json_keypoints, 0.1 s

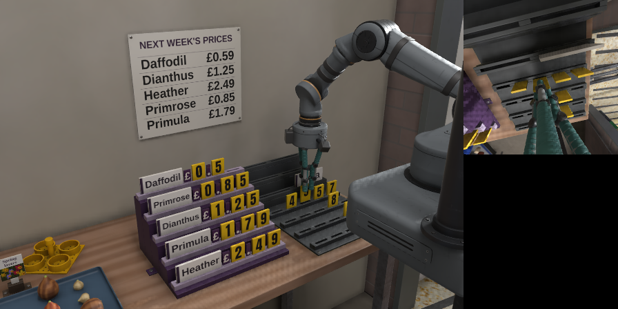R 532 -70 70, 1 0 -100, 50 -86 0, 11. Base. Camera -351 717 623, 80 -48 -36, -52 -86 -2
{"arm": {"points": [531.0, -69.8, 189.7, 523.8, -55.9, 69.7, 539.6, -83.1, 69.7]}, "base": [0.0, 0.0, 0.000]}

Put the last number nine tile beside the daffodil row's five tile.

{"arm": {"points": [532.3, -61.5, 234.0, 527.9, -52.7, 114.0, 537.9, -69.9, 114.0]}, "base": [0.0, -0.1, 0.000]}
